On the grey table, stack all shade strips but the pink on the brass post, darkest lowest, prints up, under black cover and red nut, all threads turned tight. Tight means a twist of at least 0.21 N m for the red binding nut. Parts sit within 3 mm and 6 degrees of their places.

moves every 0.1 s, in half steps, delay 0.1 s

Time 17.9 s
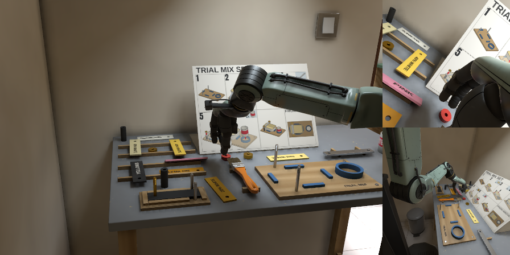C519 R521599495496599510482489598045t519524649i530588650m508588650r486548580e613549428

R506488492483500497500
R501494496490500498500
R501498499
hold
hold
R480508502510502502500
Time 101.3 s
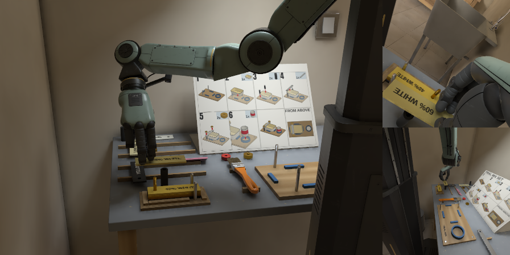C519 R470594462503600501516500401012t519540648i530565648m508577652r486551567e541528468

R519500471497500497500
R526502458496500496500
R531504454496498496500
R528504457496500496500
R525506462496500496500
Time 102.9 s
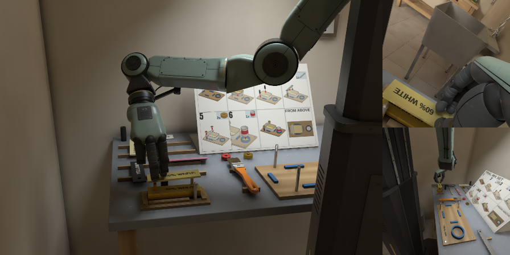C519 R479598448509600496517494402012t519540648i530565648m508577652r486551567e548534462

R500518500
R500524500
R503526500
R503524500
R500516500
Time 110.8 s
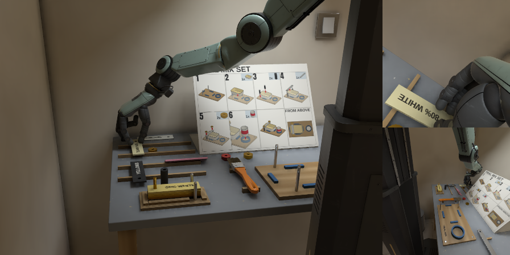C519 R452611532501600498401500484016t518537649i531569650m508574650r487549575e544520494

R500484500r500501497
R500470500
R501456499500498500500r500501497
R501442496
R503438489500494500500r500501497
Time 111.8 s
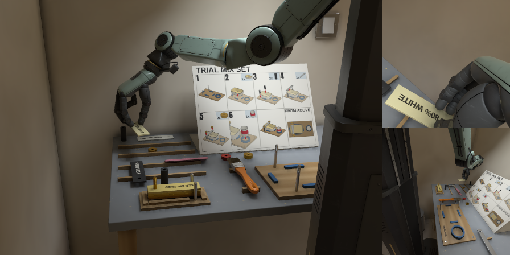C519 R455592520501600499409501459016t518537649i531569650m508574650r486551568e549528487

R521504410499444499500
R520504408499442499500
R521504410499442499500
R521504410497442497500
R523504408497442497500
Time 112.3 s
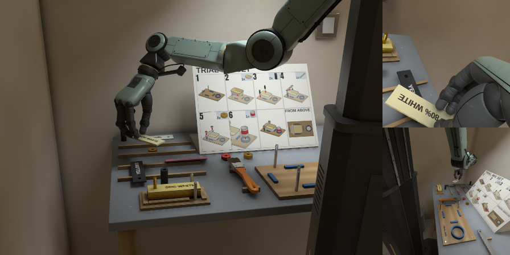C519 R460592498502600500438501422016t518537649i531569650m508574650r486552568e548529482

R522504407497442500500
R522504407497442500500
R523504408499444499500
R520502414500446497500
R518502424497452497500
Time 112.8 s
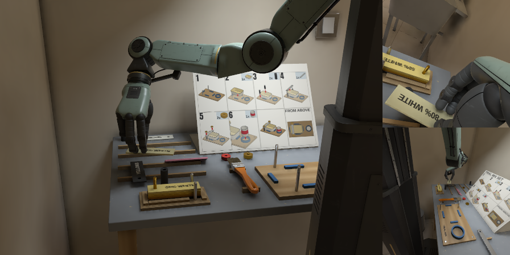C519 R466593471502600501492502400016t518537649i531569650m508574650r486552568e542529471

R514502442497464497500
R509502461499476499500
R505500479499486499500
R503500492
hold
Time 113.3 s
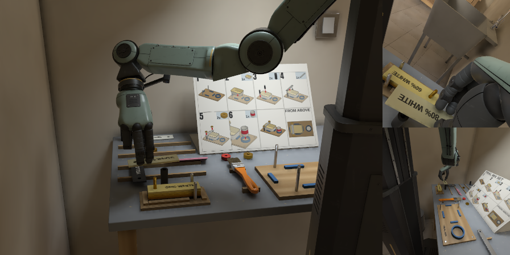C519 R469594460503600501518501402016t518537649i531569650m508574650r486552568e540528467

hold
hold
R513500488499502501500
R529500475499504501500
R542502465499504501500
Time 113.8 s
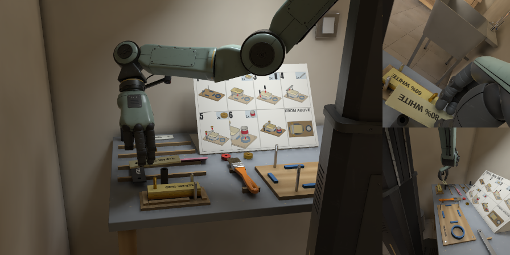C519 R471594458503600500517500401016t518537649i531569650m508574650r486552568e541529466

R546504461499506501500
R545506463497506500500
R537506467497506500500
R523510478
R510514490
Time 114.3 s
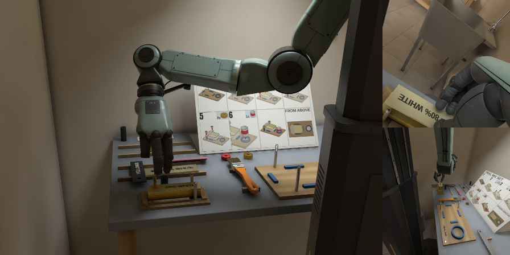C519 R482595448501600499511499401016t518537649i531569650m508574650r486552568e557539460

R503512497499500499500
R501512499
R500508500
R501504501
R501502501
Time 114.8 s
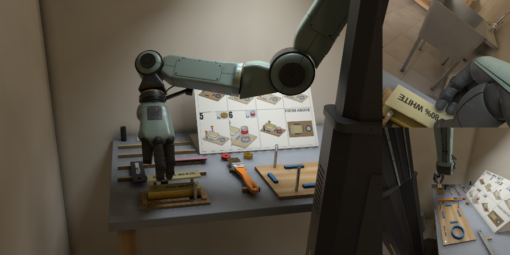C519 R483598447502600499511498401016t518537649i531569650m508574650r486552568e557539460

hold
hold
hold
R500508500
R500516500
R500524500
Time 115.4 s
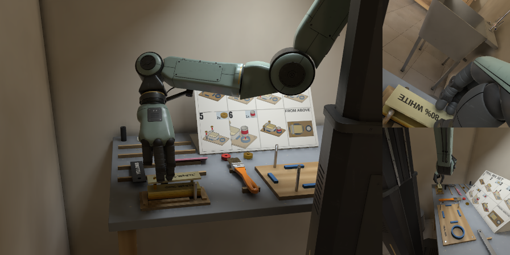C519 R483600447502600499511498401016t518537649i531569650m508574650r486552568e557539460

R500528500
R500522500
R500512500
hold
hold
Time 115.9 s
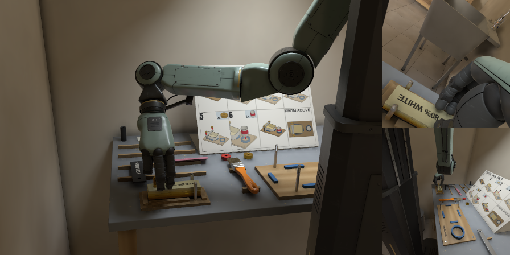C519 R483605447502600499511498401016t519537649i531569650m509574650r486552568e556539460

Rt502509497i499498499m499496498r500500501
Rt501501499i500506500m500503499r500498505
Rt501491500i501514501m500511500r500497508
Rt501487500i500511500m500512500r500499507
Rt500486500i500512500m500510500r500499507
Rt500492500
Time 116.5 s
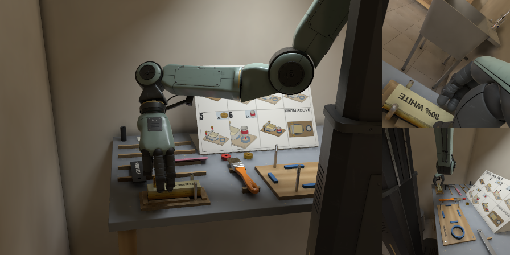C519 R483605447502600499511498401033t519530648i531580650m508584650r487549575e556539460

Rt500498500i500505500
Rr500500501
hold
R500498500
R500492500
R500482500
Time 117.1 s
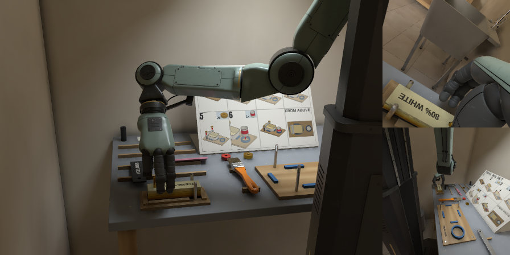C519 R483605447502600499511498401045t519524648i531587650m508588650r487548580e557539460

R501468501500502500500
R501456504500504500500
R500454514500512500500
R499460528500526500500
R498472544500538500500
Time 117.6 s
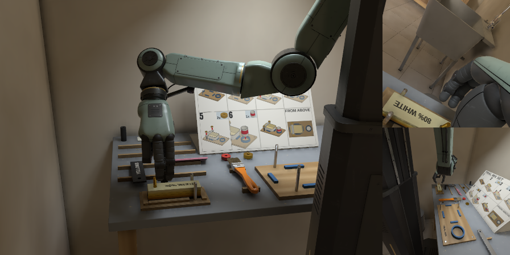C519 R483596449501600499507499400045t519524648i531587650m508588650r487548580e558540461

R496486557501548499500
R496498562500554497500
R496502565500556500500
R497502564500558500500
R497500564501558501500
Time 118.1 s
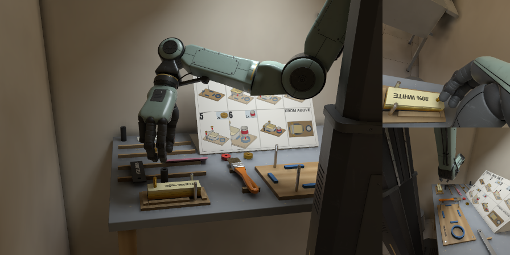C519 R482592466502600498457499410045t519524648i531588650m508588650r487548580e569543464

R497500566501558501500
R496502565501558499500
R496502565501558499500
R496502565501556501500
R496502565501556501500
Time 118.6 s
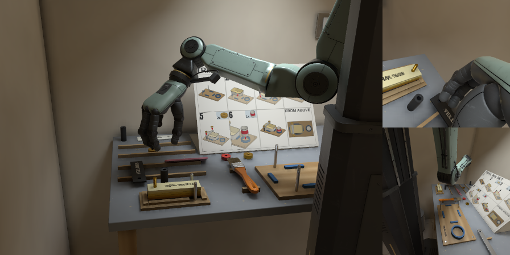C519 R481592484501600497415499447045t519524648i531588650m508588650r487548580e578546464

R497502564503558500500
R497500564503558500500
R496500565503558500500
R496502565501558499500
R496502565501558499500
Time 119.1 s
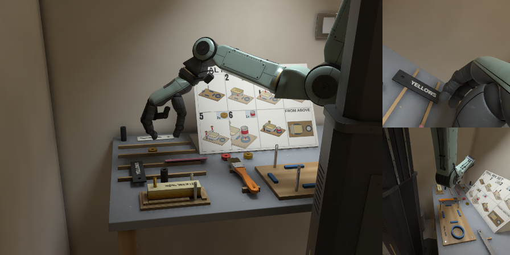C519 R480592502500600497400500499045t519524648i531588650m508588650r487548580e582547463

R496500565503558500500
R496500565503558500500
R495500564503558500500
R495502564503558500500
R495502564501558499500
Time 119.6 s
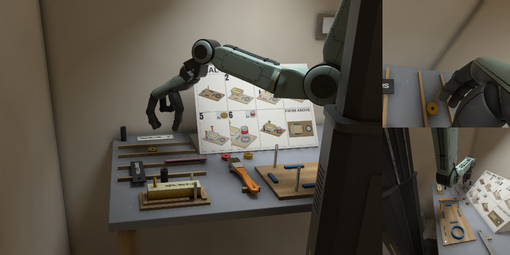C519 R479592518498600497412500547045t519524648i531588650m508588650r487548580e580546464

R495500566501558499500
R496500565501558499500
R496500565503558500500
R495500561501554499500
R495500552501548499500
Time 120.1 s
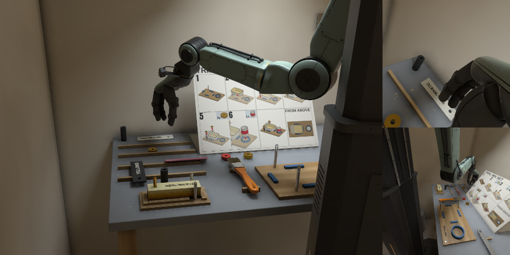C519 R478593536496600497450501587045t519524648i531588650m508588650r487548580e572544469

R496500540503538497500
R498500527503524497500
R498500516501512499500
hold
hold
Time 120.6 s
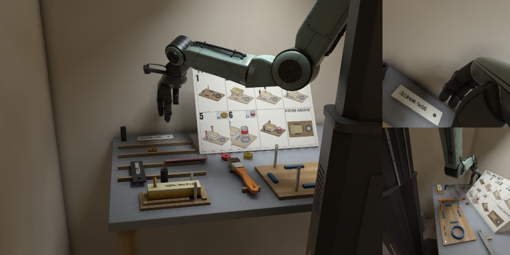C519 R477593546497600499479501598045t519524648i531588650m508588650r487548580e563539474

hold
Rt500505501i499506501m498505501
Rt500504501m498506501
Rt500505500i499506500m498506501
Rt500506500i498506500m499506501
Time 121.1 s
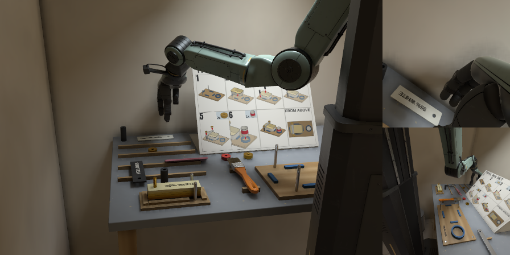C519 R477593546497600499479500598047t519528649i530593651m506594651r487548580e563539474

R500500500500502500500t501507500i498506500m499506501
Rt501506500i498506500m499506501
Rt501507500i498504500m500506501
Rt501507499i499503500m500506500
Rt501508499m500506500
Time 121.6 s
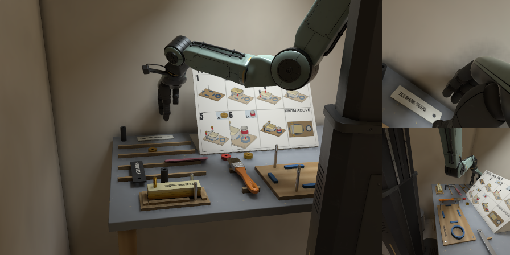C519 R477593546497600499480500598046t521537649i527601650m505603652r487548580e563539474

Rt501507499i500502500m500506500
Rm500506500
Rm500506500
R499502499m500506500
R492518497m500505500
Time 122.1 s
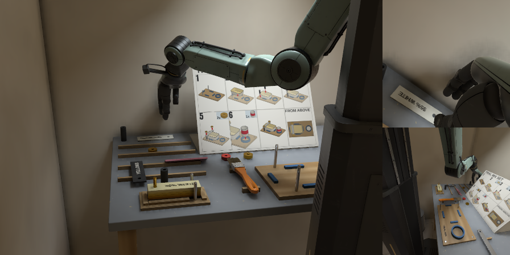C519 R477593546497600499480500598044t522545648i527603651m505613652r487548580e563539474

R485536495m500505499
R482550495m500504499
R485558495m500504499
R492558497m500504499
R497552497m500504499
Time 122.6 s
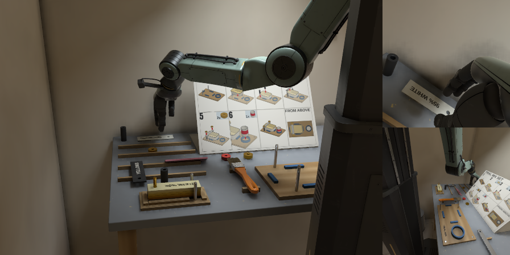C519 R473605545497600499480501598047t522545648i527603651m505619651r487548580e560538474

R499540499m500504499
R500526500
R501514501
R501508501
hold
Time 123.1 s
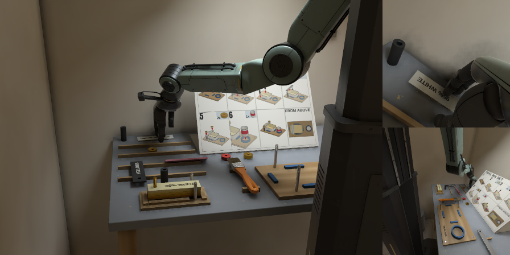C519 R473613545497600499480500598049t522545648i527603650m505624650r487548580e558537475

Ri500500501
Ri500499501
hold
Ri501502500
Ri501505500
R500506500i501506500
Ri500506500
Ri500506500
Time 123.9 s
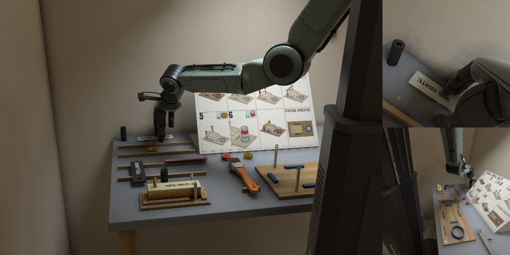C519 R473613545496600500480500598051t522545648i527606652m505624650r487548580e558537475

Ri499506499
Ri499506499
R501504499i498505499
R500498500i499501500
R500492500i500498501
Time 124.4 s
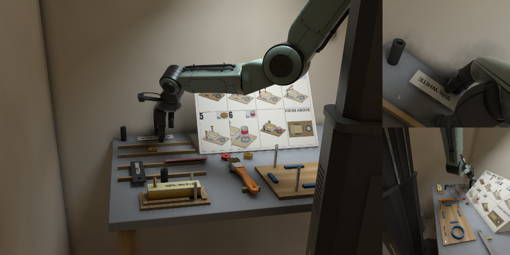C519 R473614545497600499480500598054t522545648i526613651m505624650r487548580e558537475

R500490500i501498501
R500492500t500501500
R500494500i501502500
hold
Ri500503500
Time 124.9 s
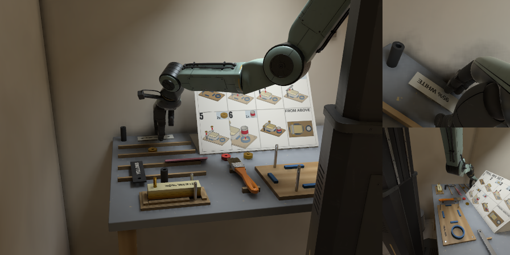C519 R473612545497600499480500598053t522546648i527612652m505624650r487548580e558537475

hold
Ri500503500
Ri500504499
Ri500504499
Ri500504499
Ri500502500
Ri500501500
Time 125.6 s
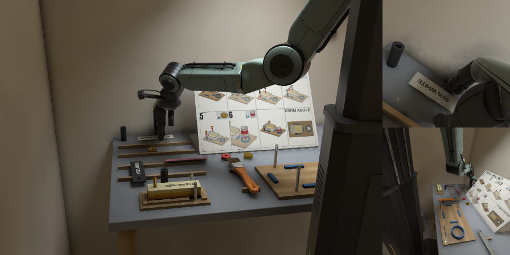C519 R473612545497600499480500598057t522546648i527621650m505624650r487548580e558537475

Ri500503499
Rt500499500
Ri500503499
hold
Rt500500499
hold
Rt500501500
Rt500501500
R501504501501500499500
R501508501
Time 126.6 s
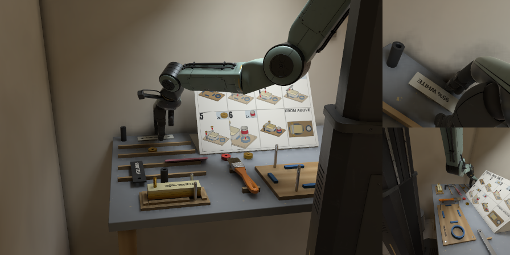C519 R473612545497600499480500598057t522546647i527619651m505624650r487548580e558537475

R500508500
R500506500
hold
hold
hold
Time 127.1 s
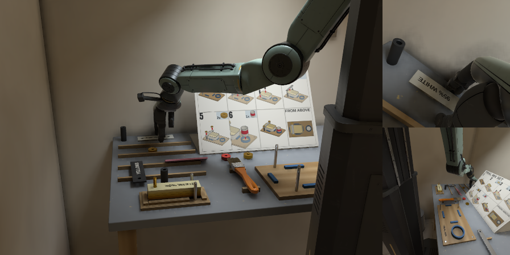C519 R473614546498600500480500598056t522547647i527620651m505624650r487548580e558537475

Rt498493501i504501499m503497500
Rt498495501i504499499m503495500
Rt498496501i503500499
Rt499496501i501502498m500495500
Rt499497501i501504498m500495500
Rt500498500i501504498m500495500
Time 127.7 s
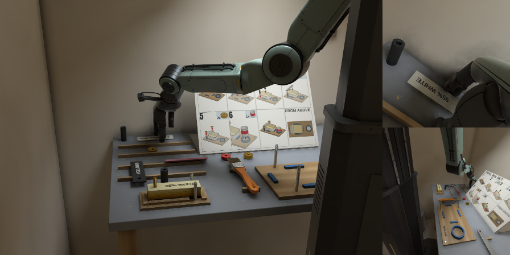C519 R473614546497600500480500598057t520540649i530614652m508617650r487548580e558537475

R500502500i500509498m500495500
Rt500501500m500495500
Rt500499500m500495500
Rm500495500
Rt500499500m500495500
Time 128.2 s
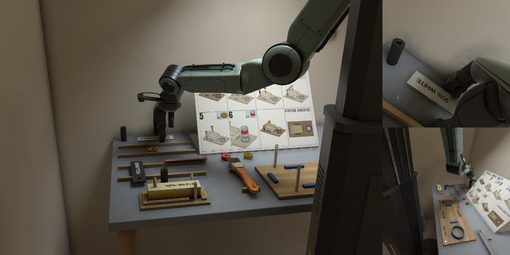C519 R473614546498600500480500598058t519538649i530621651m508610650r487548580e558537475

Rm500495500
Rm500495500
Rm500495500
Rm500495500
Rm500495500
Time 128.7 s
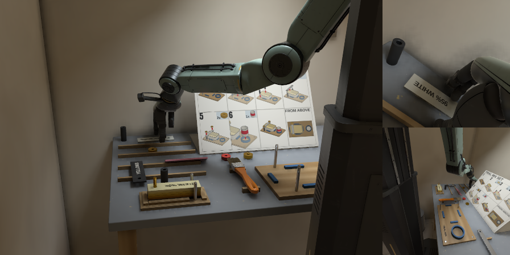C519 R473614546498600500480500598055t519538649i530621651m508603650r487548580e558537475

Rt500495500m500495500
Rm500495500
Rm500495500
Rt500496500m500495500
Rt500498500i500501500m500499500
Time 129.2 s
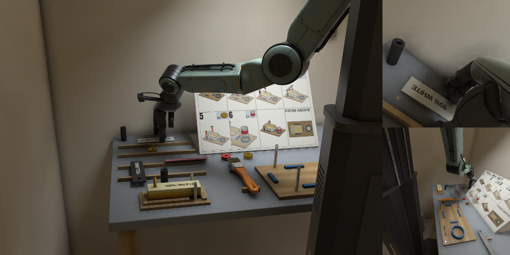C519 R473614546498600500480500598055t519535648i530621651m508596650r487548580e557537475

Rt501502499i500499500m500499499r500500498
Rt501507498i500496501m500498499r500500496
Rt501507498m500497499
Rr500500496
Rt499490502i501503499m500500501r500500504
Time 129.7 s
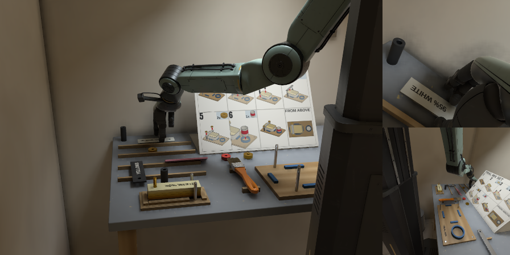C519 R473614545498600500480500598046t520541646i530618651m508593649r487548576e558537475

Rt499493502i501500498m500498501
Rt499495502i500499499m500496501r500500504
Rt500498501i500497499
Rt500500501i500495500m500495500
Rm500495500
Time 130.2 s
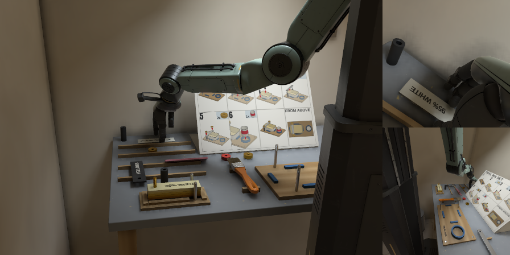C519 R473614546498600500480500598048t520535648i531616650m508589650r487548580e557537475

Rt500501500i500495500m500495500
Rt500502500i500495500m500495500
Ri500495500m500495500
Ri500495500m500495500
Rt500502500i500495500m500495500
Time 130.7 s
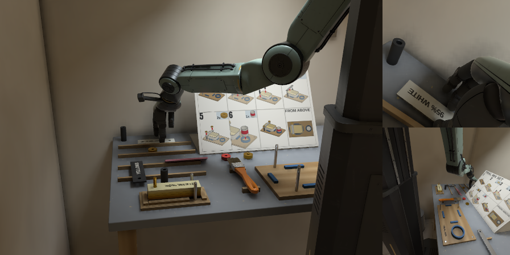C519 R473614546498600500480500598038t520537649i531608650m508581650r487548580e558537475

Rt500502500i500495500m500495500
Rt500503500i500495500m500495500
Rt500503500i500495500m501500500
Rt500499500i500495500
Ri500495500
